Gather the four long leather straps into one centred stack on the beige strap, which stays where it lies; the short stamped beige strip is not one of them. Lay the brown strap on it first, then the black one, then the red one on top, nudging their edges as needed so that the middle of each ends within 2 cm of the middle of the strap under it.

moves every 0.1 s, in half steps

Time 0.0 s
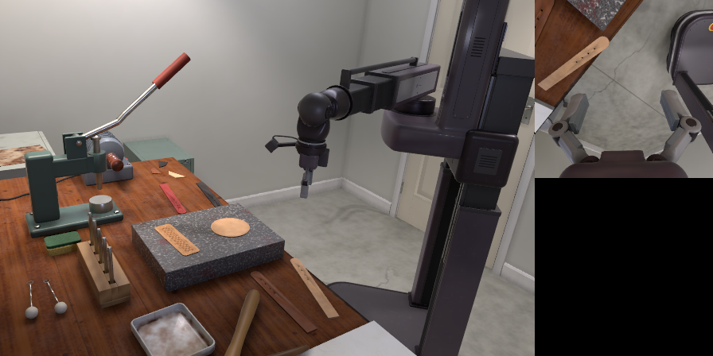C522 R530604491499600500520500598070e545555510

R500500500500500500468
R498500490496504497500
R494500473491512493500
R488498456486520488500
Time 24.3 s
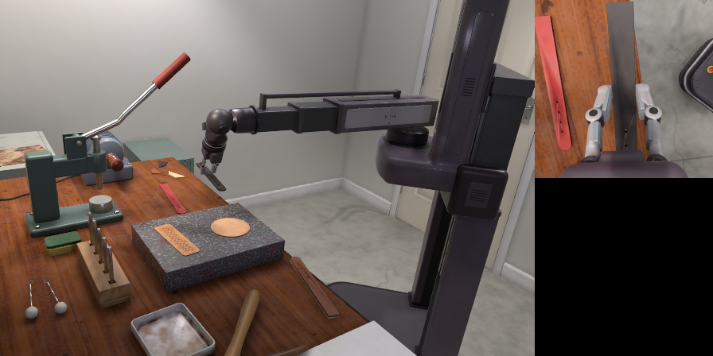C522 R462625571480590540589500545024e494583562

R500480502e499478504
hold
hold
hold
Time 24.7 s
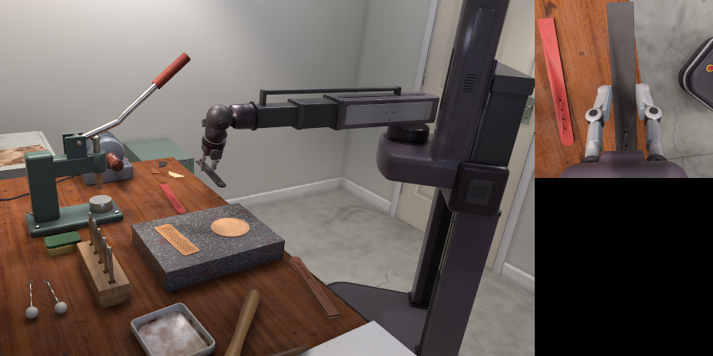C522 R462624571480590539589500545024e494580562

hold
R506498473500484500500
R515498442500466500500
R524500419500454500500
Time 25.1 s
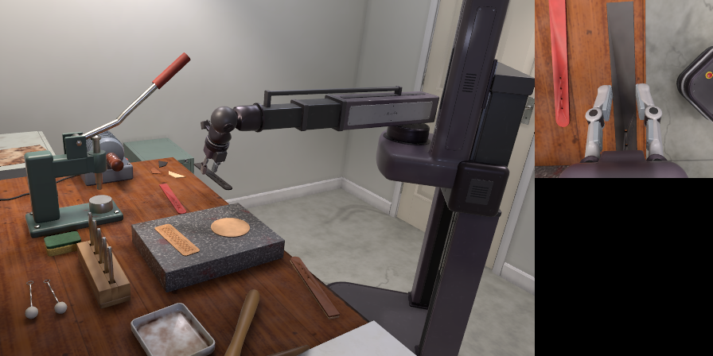C522 R465623563474590535580500559024e497580558

R530500407498444500500
R533500402498438500500
R535500402500438500500
R537500402500440500500
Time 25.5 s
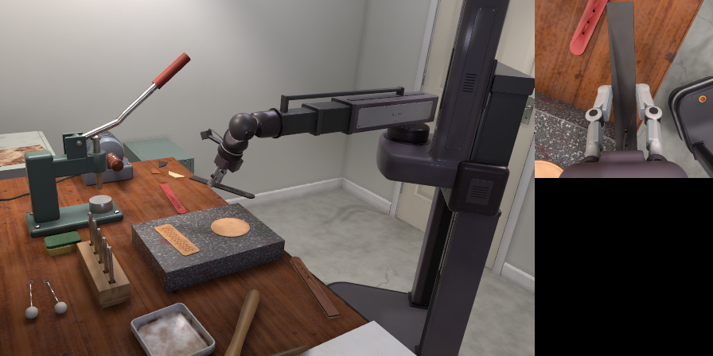C522 R472623541461590521545499589024e510580546

R539500405498440500500
R540500407498438500500
R544500410498438500500
R546500410498440500500
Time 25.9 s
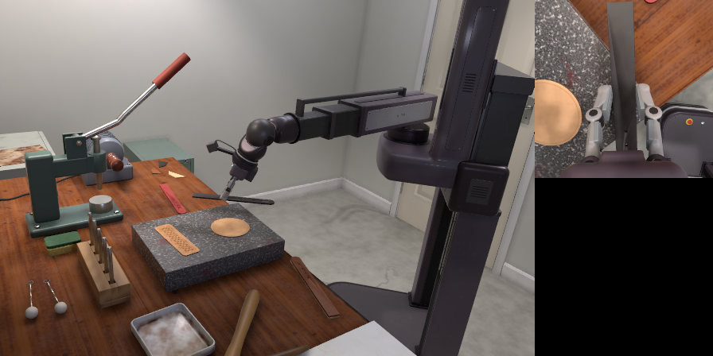C522 R481624520456590500500500600024e520580537

R546500412498440500500
R547500414500438500500
R551500415500438500500
R553500417498438500500
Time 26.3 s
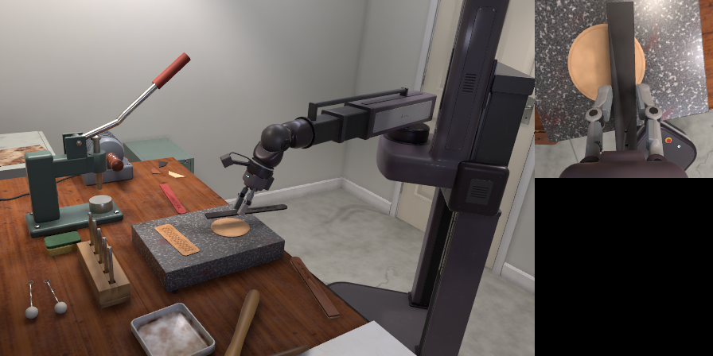C522 R492624501461590481455499589024e528580528

R555500419498438500500
R557500420498440500500
R558500422498440498500
R562500424500438498500
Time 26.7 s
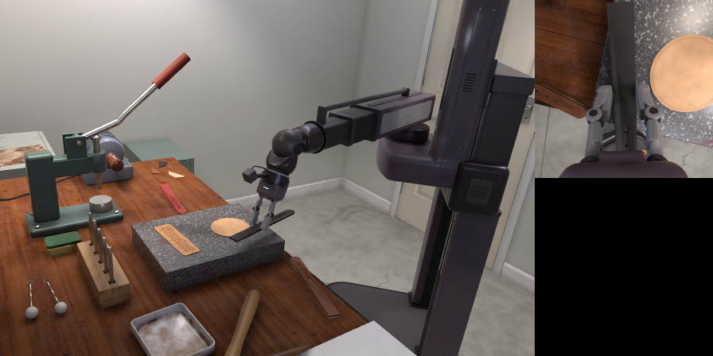C522 R505624483474590465420500559024e534580519

R564500427500438500500
R565500429500438500500
R565500431498438498500
R567500431498438498500
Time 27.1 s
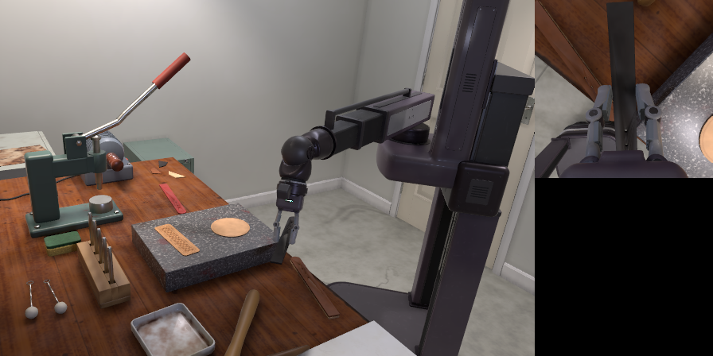C522 R520624467493590457401500516024e538580509

R569500434500440500500
R568500441500444500500
R560500450500450500500
R546500462500462500500
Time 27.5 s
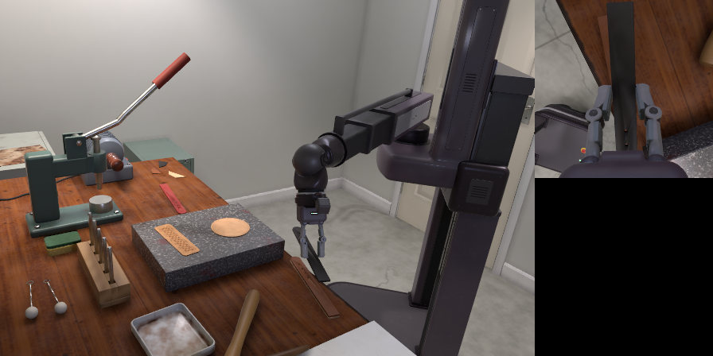C522 R534624455510590458403499476024e542580496

R532500473498474498500
R516500486498486498500
hold
hold
hold
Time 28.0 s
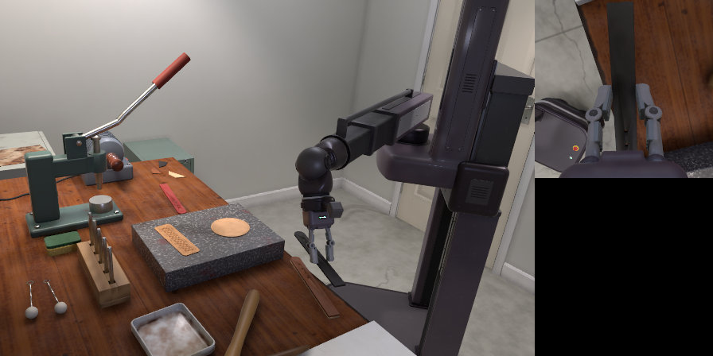C522 R537624452514590459406500467024e544580492

hold
R500504500
R500516500e500516500
R500532500e500532500
R500546500e500540498
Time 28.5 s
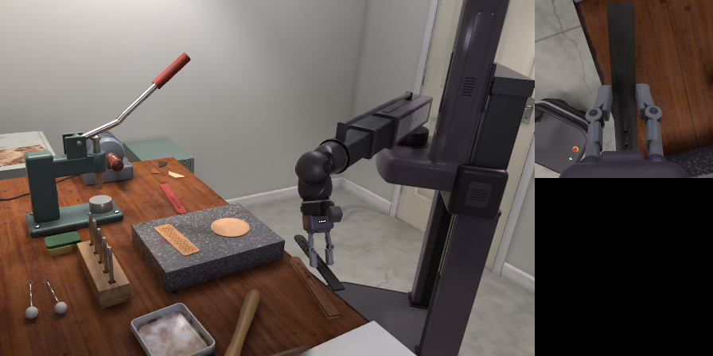C522 R537627452514590459405500467024e544583492

R500554500e501544496
R500556500e501544494
R500552502e500542498
R500540502e497542504
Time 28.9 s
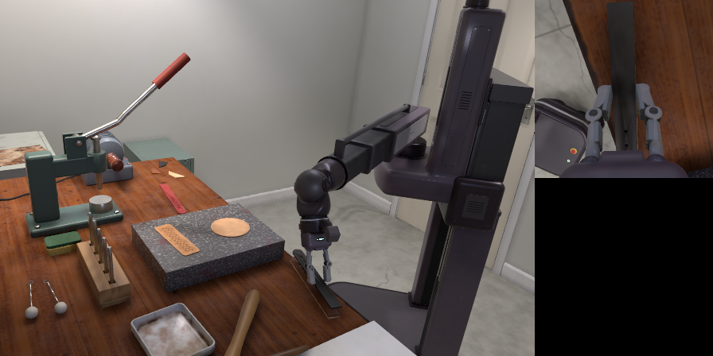C522 R537638452514590460405500467024e544594492

R498522500e497524504
hold
hold
hold
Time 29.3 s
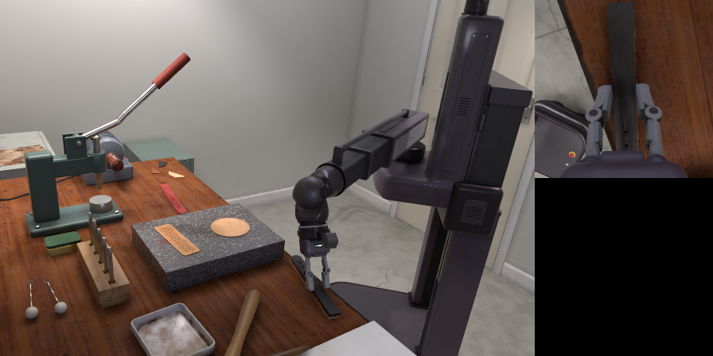C522 R537641452514590459405500467024e544597492

hold
R500500500500500500514
hold
hold
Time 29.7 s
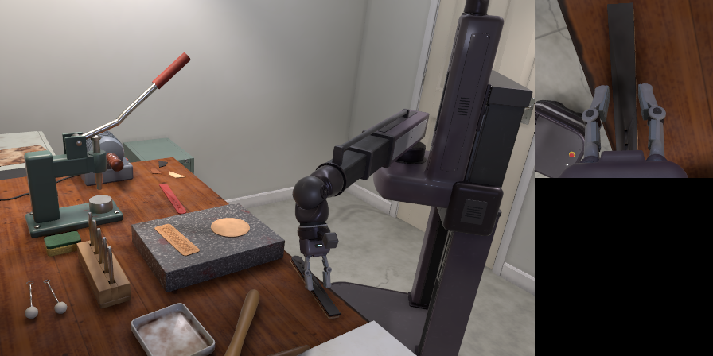C522 R537641452514590459405500467034e544597492

hold
hold
hold
R500498500
R500486500e500486500
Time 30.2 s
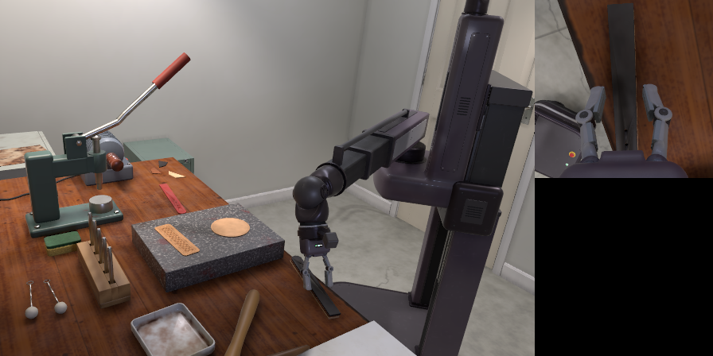C522 R537640452514590459405500467038e544597492

R500468500e500470500
R500454502e500458502
R500448502e499456504
R500446500e499456504
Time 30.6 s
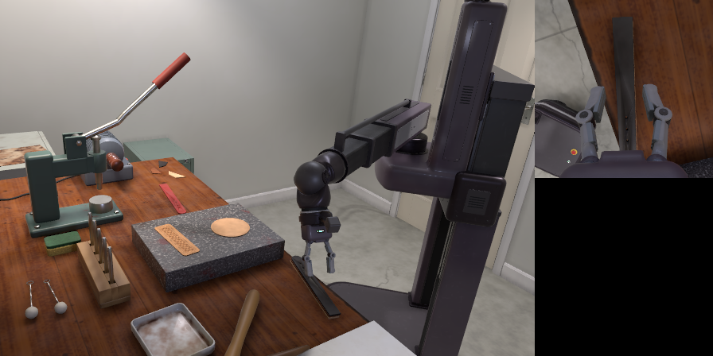C522 R537631452515590458406500467038e544588493

R500450500e500458500
R500462500e501460496
R500480500e501478496
hold
